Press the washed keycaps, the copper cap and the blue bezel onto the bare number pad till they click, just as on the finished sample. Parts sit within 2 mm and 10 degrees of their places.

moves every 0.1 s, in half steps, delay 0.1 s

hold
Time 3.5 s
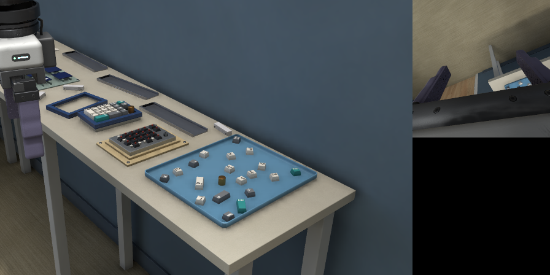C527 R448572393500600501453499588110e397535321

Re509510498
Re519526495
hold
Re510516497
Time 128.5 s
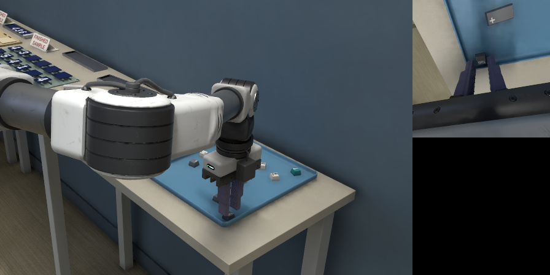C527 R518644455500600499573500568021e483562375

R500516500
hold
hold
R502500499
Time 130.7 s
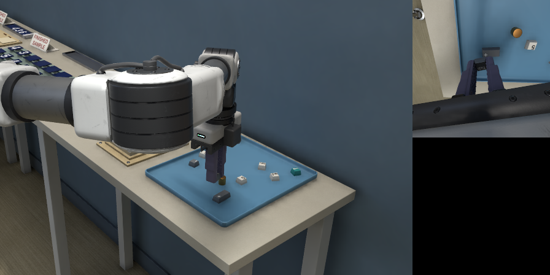C527 R509632475501600500545500589017e490558387

R446500610500444500500
R446500610500444500500
R447500611501444502500
R446500610501444502500
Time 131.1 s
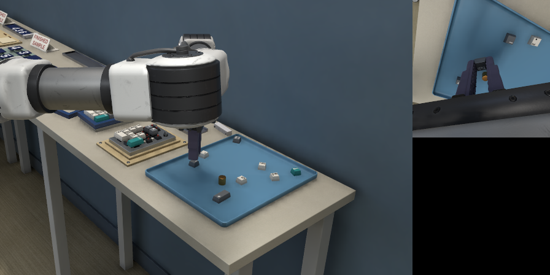C527 R498632497500600500507500600017e498559408

R446498610502446499500
R446498610502446499500
R447500611500444500500
R447504609500444500500
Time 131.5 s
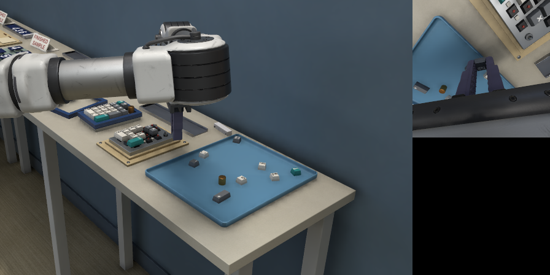C527 R487632520500600500469500595017e500561431

R447510609502446499500
R455514595503452500500
R463516576501462502500
R475514549500474500500
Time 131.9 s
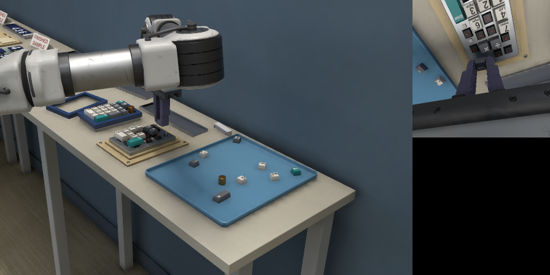C527 R477634539500600500440500580017e498564451

R485510529502486499500
R494506515502494499500
hold
hold
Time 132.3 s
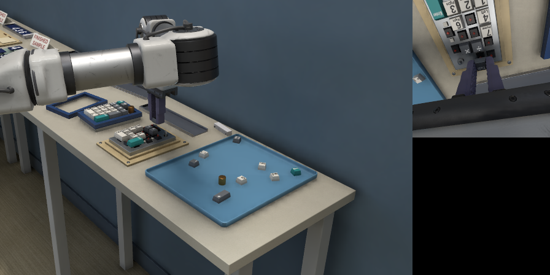C527 R475636543501600500434500576017e497565455

hold
R500502497
R499506496498498501500
R499514496
R500520497
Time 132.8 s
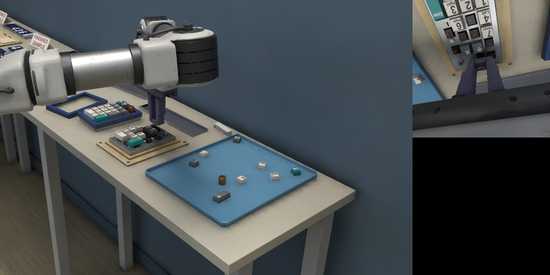C527 R475637542500600500434500575017e497565455

R500516500
R500508500
hold
hold
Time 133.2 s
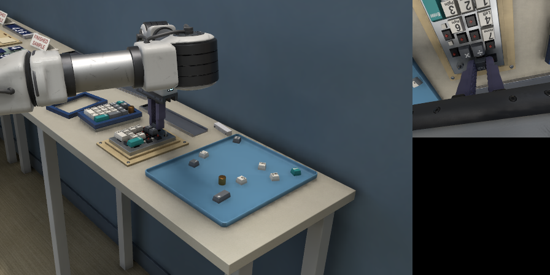C527 R475639542500600500434500575017e497567455

hold
R500500500500500500510
R500500500500500500504
R500494500
R500484500
R505480496
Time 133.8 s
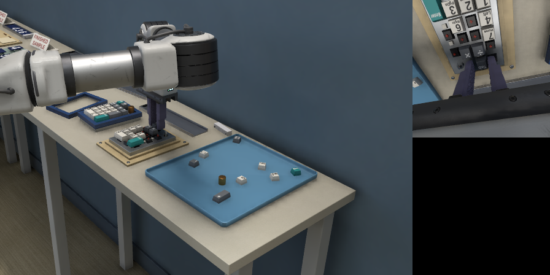C527 R475638542500600500434500575021e497566455

R515488486
R517498482
R510506487
R504512495
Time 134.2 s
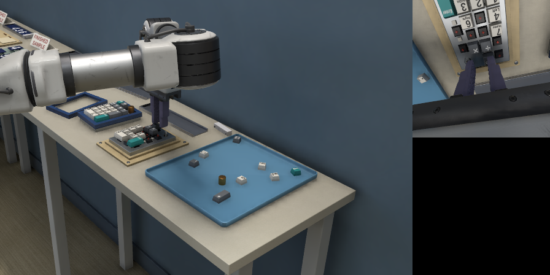C527 R478637540500600500434500575021e498565452

R502520499
R500520500
hold
R500518500
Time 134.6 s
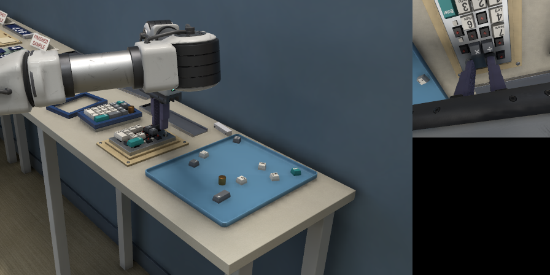C527 R478638540500600501434499575021e498566452

hold
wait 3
R500496500
R503478498497502500500
R515468491499504498500
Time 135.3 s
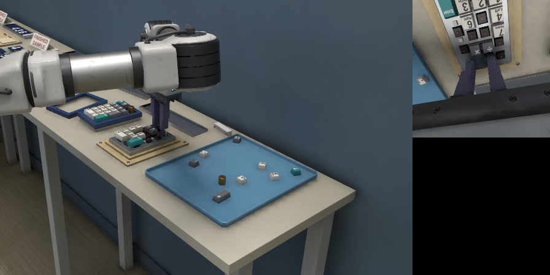C527 R478637539500600500434500575021e498565452

R535468476500508500500
R567482453500516500500
R596494434500522500500
R611502425500526500500
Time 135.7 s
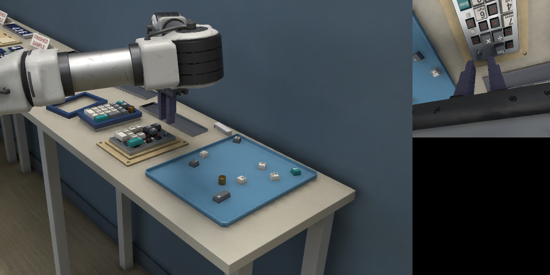C527 R487632533500600500440500580021e500562441

R614500422500526500500
R614500422500526500500
R613500421500526500500
R613502421500528500500
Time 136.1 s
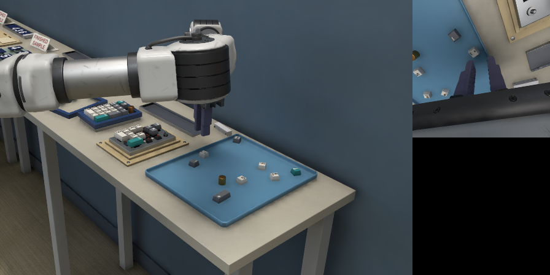C527 R510632517500600500455499589021e501562426

R613504424500526500500
R611514425500526500500
R606528428499524498500
R588536440499520498500
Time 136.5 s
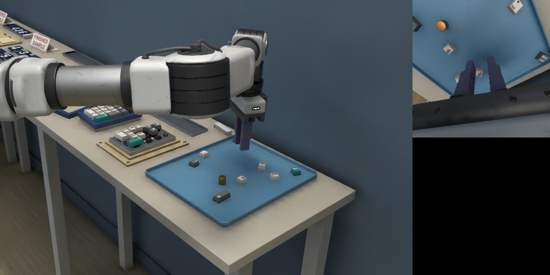C527 R532634502499600501472499596021e500564416

R566534454499516498500
R539524472500510500500
R522516486
R509506495
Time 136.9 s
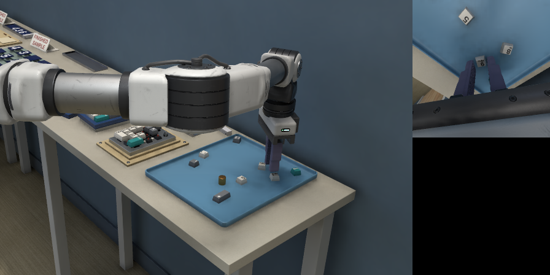C527 R544640493499600500482500598021e500568415

hold
hold
R500500500
hold
R501508502
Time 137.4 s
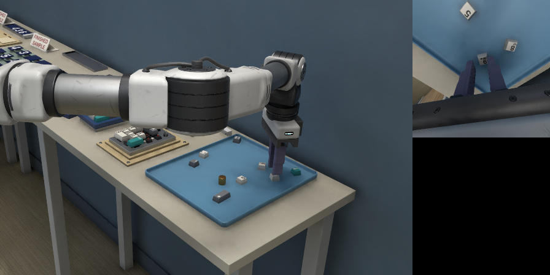C527 R545640493500600500482500598021e500568415

R501518504
R502526506499498498500
R501526504
R501522502
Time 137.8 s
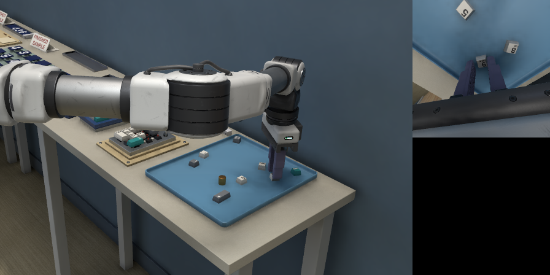C527 R545645494500600500481500598021e500570416

R500514500
hold
hold
hold
R500500500500500500493
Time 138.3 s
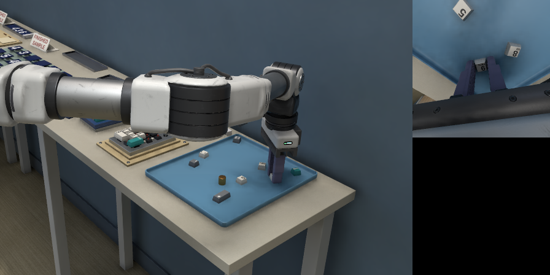C527 R545646494500600500481500598021e500571417

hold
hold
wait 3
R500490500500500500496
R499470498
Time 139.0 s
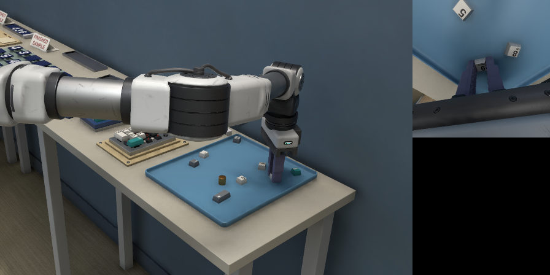C527 R545646494500600500481500598017e500570417

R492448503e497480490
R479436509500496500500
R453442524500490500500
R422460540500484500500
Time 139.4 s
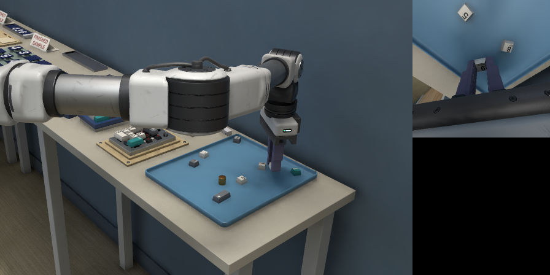C527 R542636495501600500479500598017e500565415

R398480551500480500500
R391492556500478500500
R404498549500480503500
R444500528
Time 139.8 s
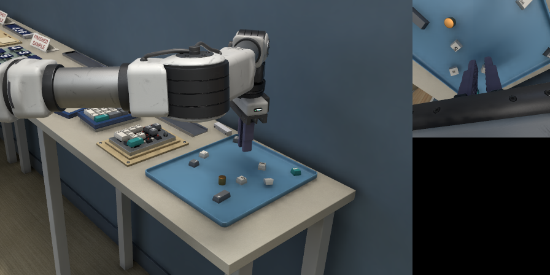C527 R523632505501600500466500594013e500562418

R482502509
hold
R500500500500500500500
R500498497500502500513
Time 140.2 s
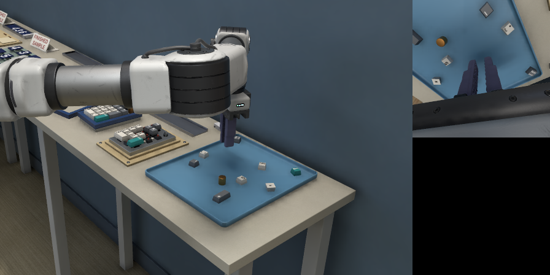C527 R518632507500600500463500593013e500563419

R504500492498512504500
R509504483496526511500
R520510470497550522500
R527514456497572532500
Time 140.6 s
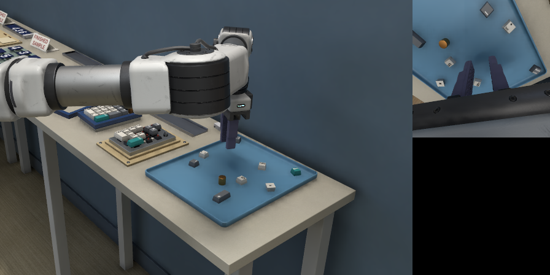C527 R519632505495600498475500597026e500564418

R532514450499584538500
R533512452504586538500
R535512453511588537500
R537512456517588535500
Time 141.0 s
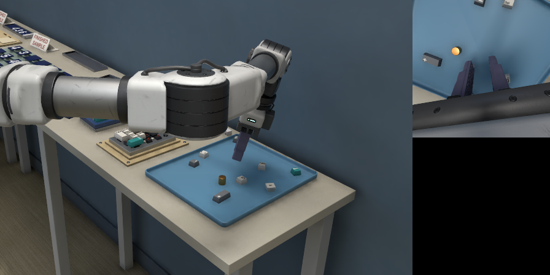C527 R526635496472595510532500595026e499571408

R540512460522586531500
R542510460526586528500
R544510462531584524500
R544508462532582518500
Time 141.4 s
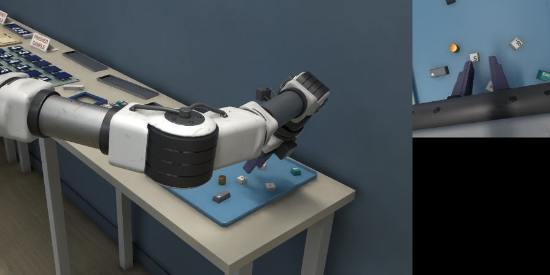C527 R534638487468584544580499560026e492582390

R538506468527568512500
R532502476522550509500
R520502487514530505500
R511502491508518501500
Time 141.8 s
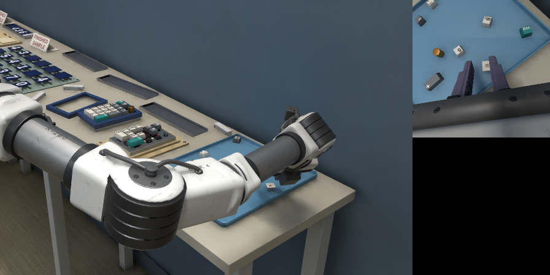C527 R541639481486572568598500520026e483590378

hold
hold
hold
R499512506500502500500
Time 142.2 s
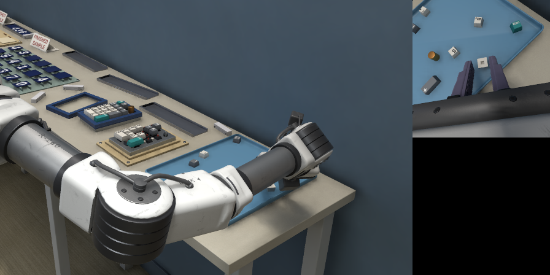C527 R542639480490571570599500515026e482590377

R499524511
R498530514
R499526511
R499518508
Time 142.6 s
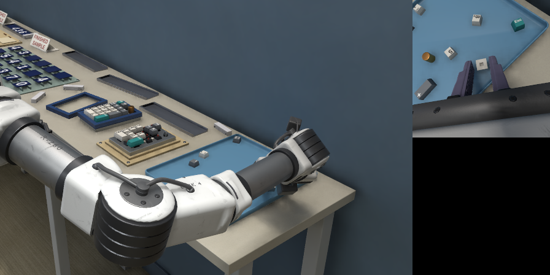C527 R542644482490571570599500514026e482593378

R499510506
hold
R500502500
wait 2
R500500500498502501487
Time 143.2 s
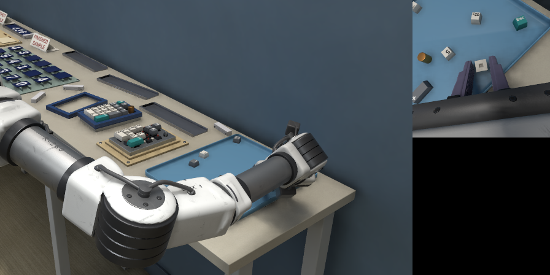C527 R541645483490571570599500514026e483594379

hold
R500500500500500500500
hold
hold
